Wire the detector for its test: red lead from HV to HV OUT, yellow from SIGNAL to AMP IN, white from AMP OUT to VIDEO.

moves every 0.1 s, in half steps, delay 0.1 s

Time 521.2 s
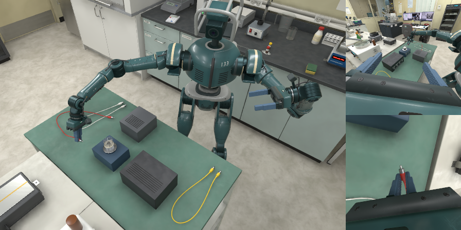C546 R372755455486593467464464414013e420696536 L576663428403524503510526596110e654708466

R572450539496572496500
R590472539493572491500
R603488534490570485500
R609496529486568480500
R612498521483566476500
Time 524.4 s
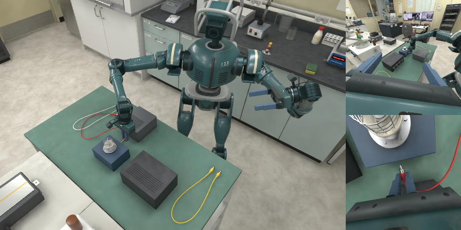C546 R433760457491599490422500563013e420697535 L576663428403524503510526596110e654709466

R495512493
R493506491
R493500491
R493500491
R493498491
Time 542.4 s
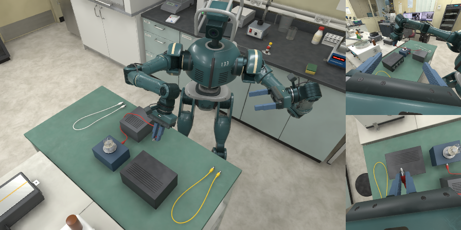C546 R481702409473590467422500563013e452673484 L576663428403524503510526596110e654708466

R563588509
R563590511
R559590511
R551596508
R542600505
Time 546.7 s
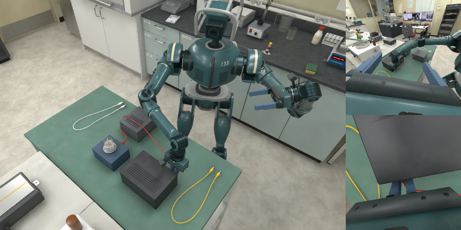C546 R498763404489599487422499563013e467702475 L577663428403524503510527596110e654708466

R502498500
R504498502
hold
hold
R502498500
R502498500500500500514
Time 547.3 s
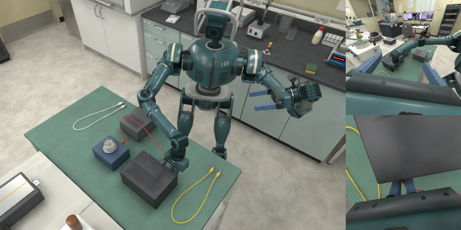C546 R498763404488598485422500563013e466702475 L576663428403524503510526596110e654708466

hold
hold
R498500500
hold
hold
hold
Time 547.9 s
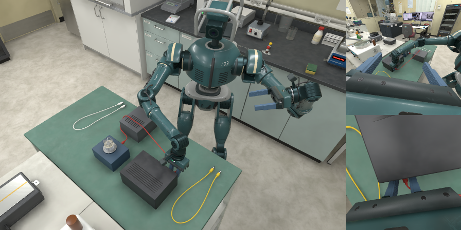C546 R498763404488598485422500563027e466702475 L576663428403524503510526596110e654708466

R500490502
R502474502500500500504
R508452503500496500500
R515440506502486500500
R523442507502460500500
R530452503500436500500
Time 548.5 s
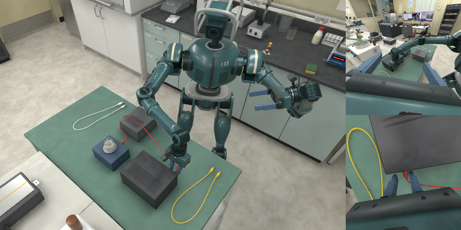C546 R500754404489598485420500559031e465698475 L576663428403524503510526596110e654708466

R534458504498424502500
R538462504495422506500
R542466503495424507500
R544472503493424507500
R548478506493424509500
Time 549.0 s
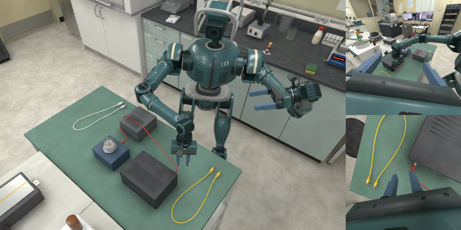C546 R509743405498598479400497497031e464693475 L576663428403524503510526596110e654708466

R547484507493424511500
R552492506494424513500
R552500506496426514500
R551506508498424514500
R549510508498424514500
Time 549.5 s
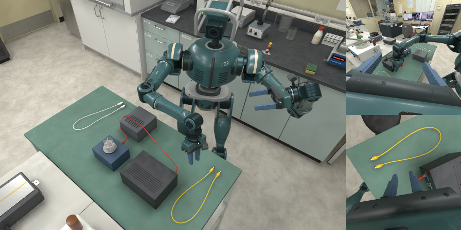C546 R523739407504597475427486433031e468691474 L576663428403524503510526596110e654708466

R547516509502424514500
R545524509505424513500
R541530509507424509500
R539534511511424507500
R535538512513426506500
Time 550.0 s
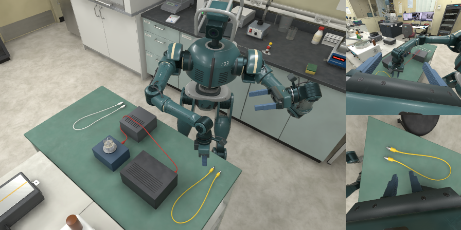C546 R535744409509598483491484402031e477692471 L576663428403524503510526596110e654708466

R533540512514424502500
R527540513516426498500
R521538512519428494500
R513534512517440492500
R509526509511456491500
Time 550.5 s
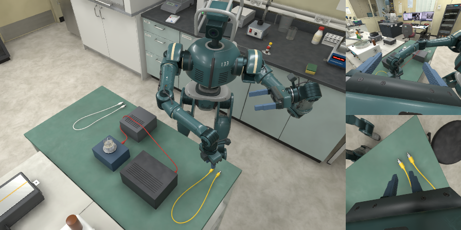C546 R543755412513599507556498417031e491698469 L576663428403524503510526596110e654708466

R503518506507474495500
R502508502504486498500
R500502500
hold
hold
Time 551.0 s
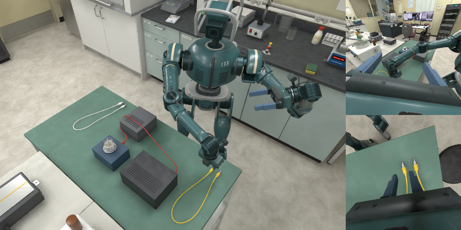C546 R544759414515597517574500433031e498700469 L576663428403524503510526596110e654708466

hold
hold
R502508500
R502518500
R504534500
R504546500
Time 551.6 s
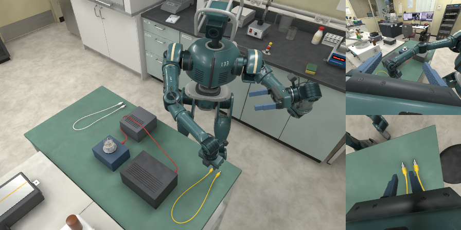C546 R545761414515597517574500432031e498701469 L576663428403524503510526596110e654708466

R506544503
R506534503
R506526505
R502518502
hold
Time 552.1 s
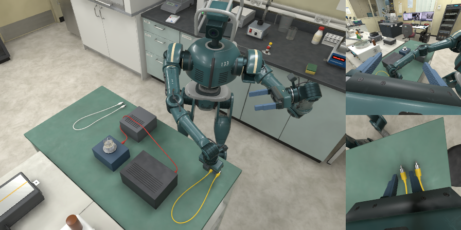C546 R546771415515597517574500432031e501706470 L576663428403524503510526596110e654708466

R500502500
R500502500500500498469
hold
hold
hold
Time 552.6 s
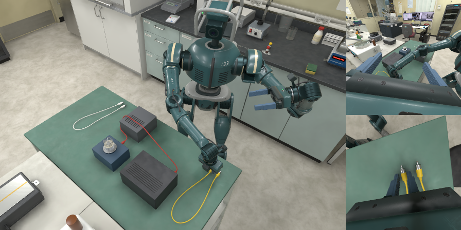C546 R545771415515597517574500432016e500706470 L576663428403524503510526596110e654708466

hold
hold
hold
hold
R500492498
R496478498498502500500
